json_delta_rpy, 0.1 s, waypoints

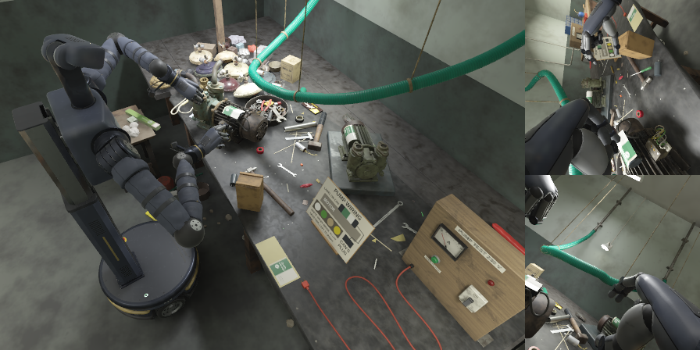R 481 -160 1031, 81 16 -57, 56 12 82, 60, tips 15 9 124, 24 84 125, 6 85 125, -10 40 66, -21 39 59. L 485 85 1059, 55 14 -83, -24 97 0, 0, tips 21 -45 81, 17 -48 124, 6 -44 74, -10 -40 66, -22 -39 60. Base. Camera 33 -1117 1932, 37 57 -73, 83 -55 0

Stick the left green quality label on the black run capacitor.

{"right": {"position": {"x": 0.5, "y": 0.1, "z": -0.3}, "thumb": {"thumb_x": 0.1, "thumb_y": 0.3, "thumb_z": -0.1}, "index": {"index_x": 0.0, "index_y": 0.2, "index_z": 0.0}, "middle": {"middle_x": 0.0, "middle_y": 0.2, "middle_z": 0.0}, "ring": {"ring_x": 0.0, "ring_y": 0.0, "ring_z": 0.1}, "little": {"little_x": -0.5, "little_y": 0.2, "little_z": 0.0}}, "left": {"position": {"x": -2.9, "y": 0.3, "z": 0.8}, "rotation": {"roll": 0.2, "pitch": 0.1, "yaw": 0.0}, "thumb": {"thumb_x": 0.0, "thumb_y": -0.1, "thumb_z": 0.1}, "index": {"index_x": -0.4, "index_y": -0.1, "index_z": 0.0}, "middle": {"middle_x": 0.1, "middle_y": 0.6, "middle_z": 0.0}, "ring": {"ring_x": 0.6, "ring_y": 0.1, "ring_z": -0.2}, "little": {"little_x": 0.4, "little_y": 0.0, "little_z": 0.6}}, "base": {"forward": 0.0, "left": 0.0, "turn_left": -0.1}}
